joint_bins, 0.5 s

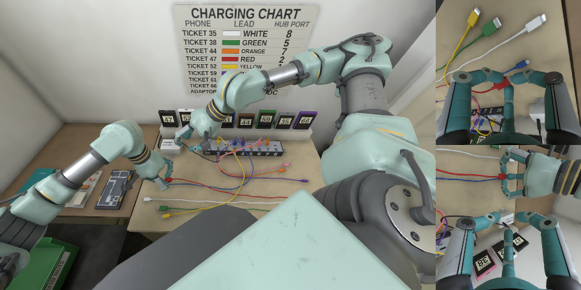R joints 103 60 -110 133 89 -51 65, 443 -154 183, 34 51 -79, 80 29 53, 33, tips 0 -24 147, 21 12 146, -21 12 146. L joints 63 12 -73 95 112 -114 -9, 435 -44 49, -13 -19 -97, 55 80 -23, 16, tips 0 15 132, 16 -8 133, -14 -7 133. Torso joints 485. Base. Head -33 50. Camera 91 -44 596, 54 -35 -77, -54 -84 0

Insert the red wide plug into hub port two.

125 110 132 119 121 128 141 59 128 128 128 128 128 128 128 128 128 121 114 172 57 173 142 56 2 128 128 128 128 128 128 128 128 128 128 128 128 128 128 128
